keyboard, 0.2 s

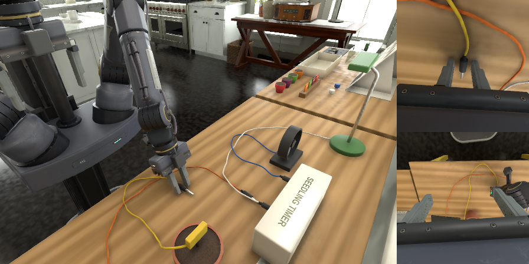R -291 180 408, 0 100 0, 60 0 80, 110. L -68 515 456, 26 94 -22, 65 0 76, 29. Base. Camera 529, -2 58 82, 100 3 0

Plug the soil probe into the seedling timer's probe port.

L> x29
